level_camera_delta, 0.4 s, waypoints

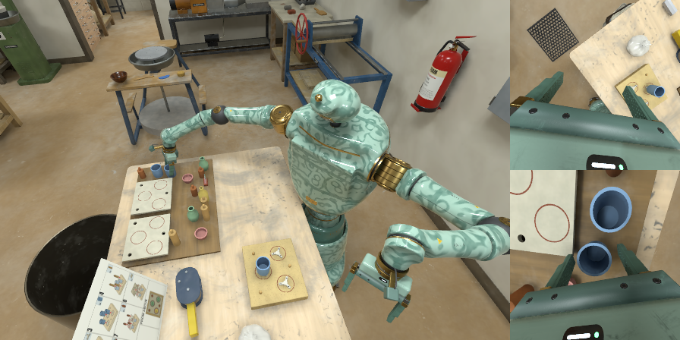R -498 1025 1024, -22 97 -14, -48 1 87, 78. L 274 743 240, -22 94 -27, -79 -1 62, 110. Base. Camera 1828, -2 72 70, 100 3 0

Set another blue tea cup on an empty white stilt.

R500504500500500501500 L500500500 B500500500
